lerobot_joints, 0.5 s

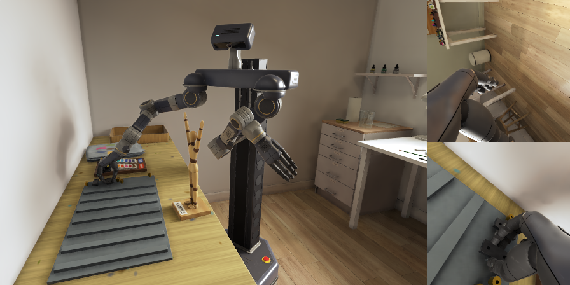R joints 70 73 -109 97 30 -62 81, 504 -368 30, 2 -1 -100, 84 -54 3, 18, tips 15 31 124, 24 63 125, 7 64 125, -10 40 64, -21 40 58. L joints -69 46 81 135 -95 -93 -35, 199 341 186, -70 29 -65, -58 -76 29, 96, tips 15 12 123, 21 -106 124, 4 -106 125, -13 -107 122, -28 -104 102. Torso joints 516. Base. Camera 1054 718 533, -74 -61 -27, -64 77 1
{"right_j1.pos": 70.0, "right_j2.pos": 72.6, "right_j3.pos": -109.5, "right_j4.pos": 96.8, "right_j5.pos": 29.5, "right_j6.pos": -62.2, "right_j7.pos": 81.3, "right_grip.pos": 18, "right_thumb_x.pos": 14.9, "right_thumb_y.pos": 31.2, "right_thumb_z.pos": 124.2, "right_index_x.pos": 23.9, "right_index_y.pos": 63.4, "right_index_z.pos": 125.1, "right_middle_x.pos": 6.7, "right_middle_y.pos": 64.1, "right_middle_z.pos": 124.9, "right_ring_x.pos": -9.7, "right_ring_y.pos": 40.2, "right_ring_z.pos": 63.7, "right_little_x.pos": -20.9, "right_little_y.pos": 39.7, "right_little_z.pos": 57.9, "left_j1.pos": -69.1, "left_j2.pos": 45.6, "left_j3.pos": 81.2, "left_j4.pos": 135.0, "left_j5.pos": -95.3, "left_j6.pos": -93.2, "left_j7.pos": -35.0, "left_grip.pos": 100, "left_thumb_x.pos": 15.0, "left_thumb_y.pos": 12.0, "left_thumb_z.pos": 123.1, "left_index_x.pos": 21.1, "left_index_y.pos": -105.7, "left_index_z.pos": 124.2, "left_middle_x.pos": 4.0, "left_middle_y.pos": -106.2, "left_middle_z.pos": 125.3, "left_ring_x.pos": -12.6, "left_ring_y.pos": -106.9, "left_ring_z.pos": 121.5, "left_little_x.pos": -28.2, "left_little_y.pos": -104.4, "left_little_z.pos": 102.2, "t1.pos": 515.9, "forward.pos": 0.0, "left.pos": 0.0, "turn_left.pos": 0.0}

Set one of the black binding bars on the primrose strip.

{"right_j1.pos": 70.0, "right_j2.pos": 74.5, "right_j3.pos": -108.8, "right_j4.pos": 98.1, "right_j5.pos": 31.4, "right_j6.pos": -63.0, "right_j7.pos": 81.3, "right_grip.pos": 3, "right_thumb_x.pos": 15.8, "right_thumb_y.pos": 44.3, "right_thumb_z.pos": 120.1, "right_index_x.pos": 22.7, "right_index_y.pos": 55.5, "right_index_z.pos": 123.2, "right_middle_x.pos": 5.6, "right_middle_y.pos": 57.1, "right_middle_z.pos": 122.9, "right_ring_x.pos": -9.6, "right_ring_y.pos": 40.1, "right_ring_z.pos": 59.0, "right_little_x.pos": -20.7, "right_little_y.pos": 39.5, "right_little_z.pos": 54.2, "left_j1.pos": -68.9, "left_j2.pos": 45.8, "left_j3.pos": 80.9, "left_j4.pos": 135.0, "left_j5.pos": -95.5, "left_j6.pos": -93.2, "left_j7.pos": -35.2, "left_grip.pos": 100, "left_thumb_x.pos": 15.0, "left_thumb_y.pos": 12.0, "left_thumb_z.pos": 123.1, "left_index_x.pos": 21.1, "left_index_y.pos": -105.7, "left_index_z.pos": 124.2, "left_middle_x.pos": 4.0, "left_middle_y.pos": -106.2, "left_middle_z.pos": 125.3, "left_ring_x.pos": -12.6, "left_ring_y.pos": -106.9, "left_ring_z.pos": 121.5, "left_little_x.pos": -28.2, "left_little_y.pos": -104.4, "left_little_z.pos": 102.2, "t1.pos": 515.1, "forward.pos": 0.1, "left.pos": 0.1, "turn_left.pos": 0.0}
